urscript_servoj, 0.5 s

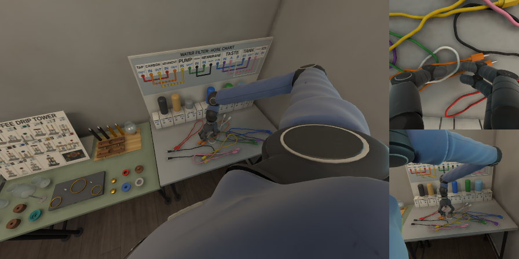R joints 61 69 -93 110 -64 -20 52, 551 -480 38, 0 -1 -100, 27 96 0, 25, tips 0 -24 158, 15 23 160, -15 23 160. Torso joints 875. Base. Head -34 52. Camera 118 -52 904, 51 -35 -79, -57 -82 0
servoj([1.0587, 1.2060, -1.6206, 1.9127, -1.1220, -0.3492, 0.9062])
rq_move(213)
set_thumb([0.000, -0.024, 0.158])
set_index([0.015, 0.023, 0.160])
set_middle([-0.015, 0.023, 0.160])
set_torso([0.875])
set_base([0.000, 0.000, 0.0000])
set_head([-0.6011, 0.9014])

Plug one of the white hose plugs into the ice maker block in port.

servoj([1.0870, 1.2275, -1.6785, 1.9458, -1.1006, -0.3701, 0.4006])
set_index([0.015, 0.024, 0.160])
set_base([0.000, 0.000, -0.0001])
